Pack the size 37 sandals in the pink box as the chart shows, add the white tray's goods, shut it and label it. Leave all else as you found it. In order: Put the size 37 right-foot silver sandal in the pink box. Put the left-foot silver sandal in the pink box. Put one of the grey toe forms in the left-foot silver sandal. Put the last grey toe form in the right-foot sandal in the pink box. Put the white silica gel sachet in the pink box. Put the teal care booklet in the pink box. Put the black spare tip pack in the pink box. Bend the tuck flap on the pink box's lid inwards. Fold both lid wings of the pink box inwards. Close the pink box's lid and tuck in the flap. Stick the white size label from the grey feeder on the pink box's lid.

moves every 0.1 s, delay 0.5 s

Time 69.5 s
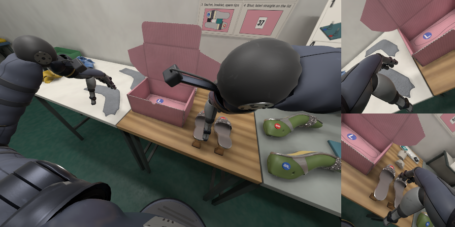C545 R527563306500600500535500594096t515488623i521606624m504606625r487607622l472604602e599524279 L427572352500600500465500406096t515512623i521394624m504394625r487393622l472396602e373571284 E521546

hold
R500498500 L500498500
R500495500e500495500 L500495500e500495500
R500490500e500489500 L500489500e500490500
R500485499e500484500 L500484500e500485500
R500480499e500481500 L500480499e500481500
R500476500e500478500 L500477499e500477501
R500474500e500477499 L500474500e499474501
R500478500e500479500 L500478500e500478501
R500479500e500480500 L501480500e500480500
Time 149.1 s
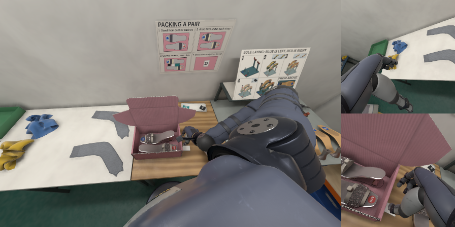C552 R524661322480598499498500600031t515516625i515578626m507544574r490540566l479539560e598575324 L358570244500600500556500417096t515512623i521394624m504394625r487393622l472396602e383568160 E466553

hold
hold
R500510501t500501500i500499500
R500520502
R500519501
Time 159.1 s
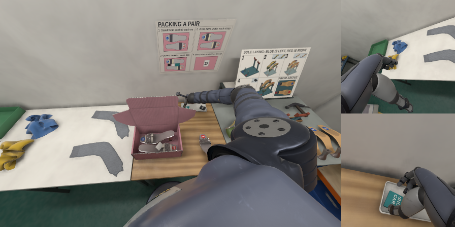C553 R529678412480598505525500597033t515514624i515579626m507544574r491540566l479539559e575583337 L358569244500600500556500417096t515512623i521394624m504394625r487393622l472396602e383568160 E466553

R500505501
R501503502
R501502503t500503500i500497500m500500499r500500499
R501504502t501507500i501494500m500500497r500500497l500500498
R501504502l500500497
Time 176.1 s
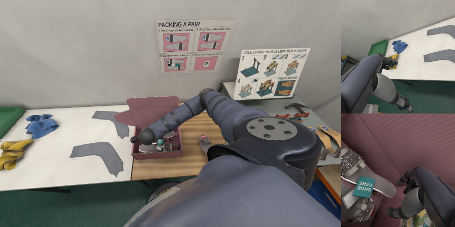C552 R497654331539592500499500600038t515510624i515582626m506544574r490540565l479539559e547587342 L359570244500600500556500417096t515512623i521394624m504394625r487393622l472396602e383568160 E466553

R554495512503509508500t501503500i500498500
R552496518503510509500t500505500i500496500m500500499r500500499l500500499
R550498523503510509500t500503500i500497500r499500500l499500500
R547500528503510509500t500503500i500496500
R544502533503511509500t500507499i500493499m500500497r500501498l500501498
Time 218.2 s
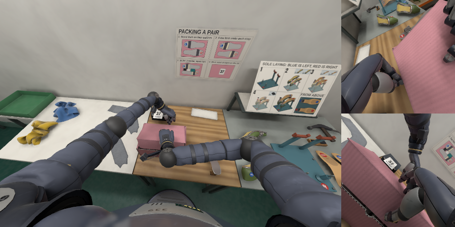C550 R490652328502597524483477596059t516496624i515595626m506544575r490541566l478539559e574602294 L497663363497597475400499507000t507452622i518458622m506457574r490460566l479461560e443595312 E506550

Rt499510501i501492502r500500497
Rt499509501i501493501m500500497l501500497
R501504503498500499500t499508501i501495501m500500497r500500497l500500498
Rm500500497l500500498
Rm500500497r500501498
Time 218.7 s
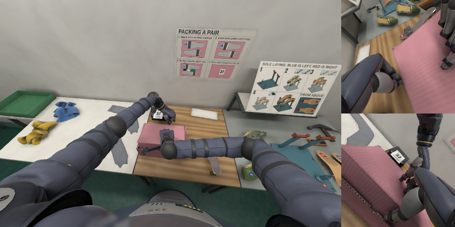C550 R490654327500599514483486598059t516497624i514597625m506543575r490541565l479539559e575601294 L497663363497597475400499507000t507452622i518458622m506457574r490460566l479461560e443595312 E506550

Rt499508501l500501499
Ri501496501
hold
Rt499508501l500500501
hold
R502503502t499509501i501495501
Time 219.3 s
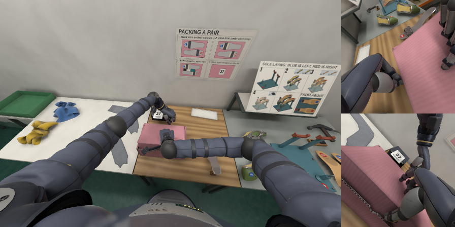C550 R490654328500599514483487598059t516496624i514596625m506543569r490541561l479540555e575601294 L497663363497597475400499507000t507452622i518458622m506457574r490460566l479461560e443595312 E506550

R501506494l501500500
R500509483
R498510475t499506501m500501499
R498510472
R497510472t500496500i501496501m500500506r500500502l500500502e496509494
R497509473i501496501m500500506e495508494
R498506482m500500505e497506495
Ri501495501r500500502l500500502
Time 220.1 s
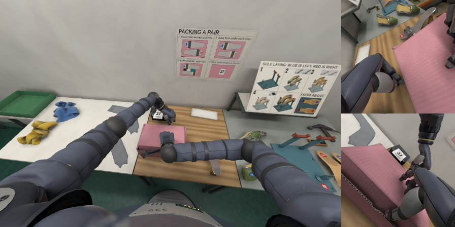C550 R490656321501599513483487598053t515503625i514598625m506543569r490541561l479540555e575604291 L497664363497597475400499507000t507452622i518458622m506457574r490460566l479461560e443595312 E506550

hold
Ri501494501r500500502
Rl500499501
Rr500499501
Ri500495500
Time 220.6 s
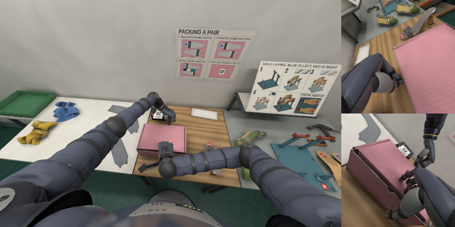C550 R489659311501599513483487598056t515500625i515597625m506544574r490541564l479540558e573607289 L497663363497597475400499507000t507452622i518458622m506457574r490460566l479461560e443595312 E506550

Rr500499501
hold
hold
Ri500497501
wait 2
R501502509507500499500i500498500
R501502517514500498500
R501502520510500499500
R502502520i500502500e500494506
R502502520i500503500
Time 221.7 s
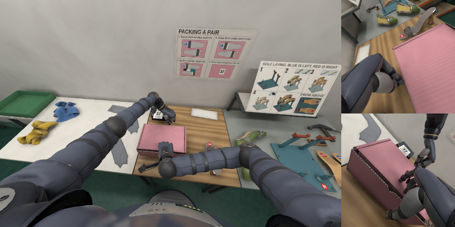C550 R489659311501599513483488598054t515500625i515593626m506544574r490540566l478539559e573607289 L497663363497597475400499507000t507452622i518458622m506457574r490460566l479461560e443595312 E506550

R502501518498500500500
R502501518
R502502518498500500500t499504500
R502502512t499506501
Rt498510501
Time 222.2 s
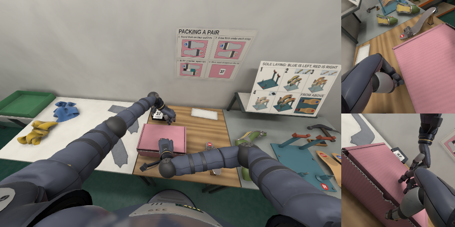C550 R490660320502597526483475595054t515500625i515592626m506544574r490540566l478539559e573606290 L497663363497597475400499507000t507452622i518458622m506457574r490460566l479461560e443595312 E506550

Rt498511501
Rt497513501
Rt497514501
Rt497515501
Rt497515501
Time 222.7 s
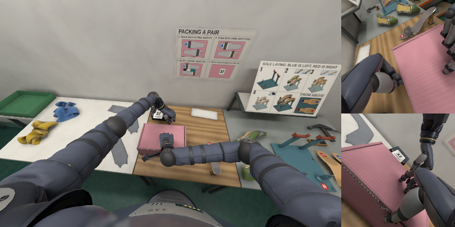C550 R490661327502597522483478596062t516492623i515595625m506544574r490540566l478539559e573604292 L497663363497597476400499507000t507452622i518458623m506457574r490460566l479461560e443595312 E506550

Rt497516501
Rt496517501i500497500
hold
Rt496518501
Rt497519501i501496501
Rt496520501i501495501
hold
Rt496521501i501494501
Rt496522500
Rt496523500i501493501
Rt496523500
Rt496523500
Rt496523500i501492501
Ri501492502
Rt496524500i501491502
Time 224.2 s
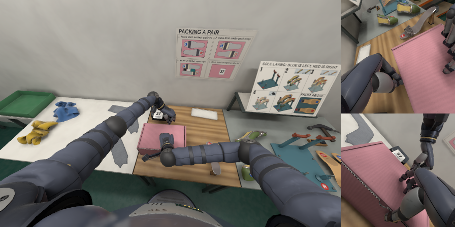C550 R490661326502598522483479596058t515497624i515596625m506544574r490540566l478539559e573604292 L497663364497597476400499507000t507452622i518457623m506457574r490460566l479461560e443595312 E506550

hold
hold
Ri501491501
hold
Rt496525501
Ri502490501
hold
Rt496526501
Rt496527501
hold
Rt496528500i501491501
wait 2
Rt496529500
R504496501 L499499500501498499500
R508486492e509494502 L495493506504494497500
R513477488500497500500e517489503 L491491508506490495500i499492503
R516474492501492501500t498515499i499503500e529483504 L488493506508487493500t508508503i498490503
R518480498500487501500t501492500i499507499 L486497505510486492500t508510502i498487503
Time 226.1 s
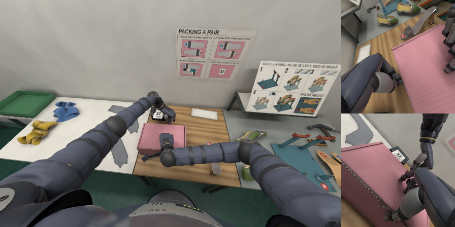C550 R490661326502597522483478596058t515496624i515594625m506544574r490540566l478539559e573604292 L497663364497597476400499507000t507452622i518457623m506457574r490460566l479461560e443595312 E506550

R516489504500483502500t503480500i499508499 L487499506510486493500t508511502i498485503
R513496507500481502500t504479500 L487500507510486493500t508512503i498484504
R513498508501481502500t503486500 L487500507510486493500t507510503
R512497508501482503500e529475497 L487500506510486493500t507510503i498486504
R512497507500482503500t500497500 L487500505510486492500
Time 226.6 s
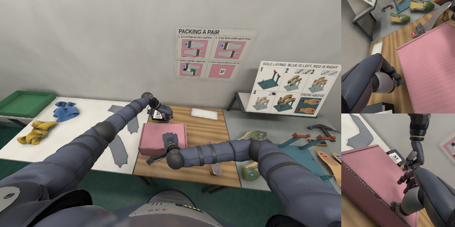C550 R497650323497597523470477593035t512518625i515591626m506544574r490540566l478539559e585598293 L492660369512599491402510486000t507454622i518456622m506457574r490460566l479461560e427601306 E506550

R512497507500482502500 L487501505510486492500t501503500i499497500
R512497508501482502500 L488501506510486493500
R512497508501482503500 L488500506510486493500t500502500i499498500
R513497508500481503500 L488501506510486493500
R512497508500481503500 L488501506510485493500t500502500i500498500
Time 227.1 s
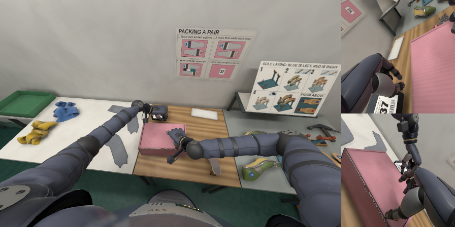C550 R503649327487597522444474578055t515499625i515594625m506544574r490540566l478539559e601585291 L486660372523597512410526466001t515465624i516441626m506457574r490460566l479461560e414608293 E506550

R511497509500482503500 L488501506510485493500
R511497508500482502500 L488501506511486493500t500502500i500498500
R512497508501482502500 L489501506511486493500
R512497508501482502500 L490501506510486493500t500502500i499498500
R512497508500481502500 L491500506509486494500
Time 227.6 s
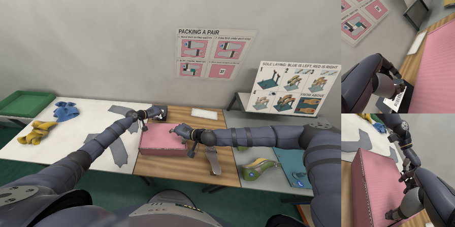C550 R510648331475595516420470551055t515499625i515594625m506544574r490540566l478539559e609573291 L479660377529587539428547449005t515468624i516439625m506457574r490460566l479461560e408615281 E506550

R512497508500481502500 L493498506507485494500t500503500i499497500e514512486
R511498508500483502500e491495508 L496498504503484494500i500497500e496498500
R510498508500483502500 L498499502499484495500t500504500i500495500e484488512
R510498508500482502500 L500499501495484496500
R509497507500484502500 L503498500492484496500t501504500i500496500
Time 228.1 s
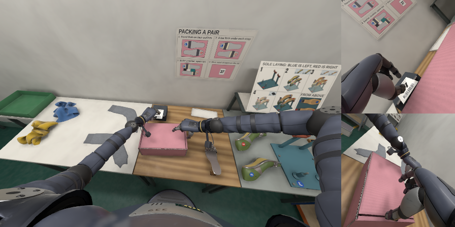C550 R515646335468594508409467524055t515499625i515594625m506544574r490540566l478539559e606560296 L473660381527576560447563443008t515470624i515437625m506457574r490460566l479461560e413622270 E506550

R505498504500491501500 L504497500491484496500
L505500500491485497500t500503500i499497500
R501500499 L506510500492487498500i500498500
L505517501494490498500
L502512501497495499500
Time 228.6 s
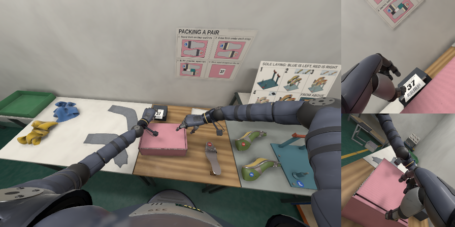C550 R521645339463593497407463494055t515499625i515594625m506544574r490540566l478539559e601559300 L472659382515576563473565429015t515474624i515432625m506457574r490460566l479461560e409618275 E506550

hold
hold
hold
hold
L500508502498500500500t500499500i500501500
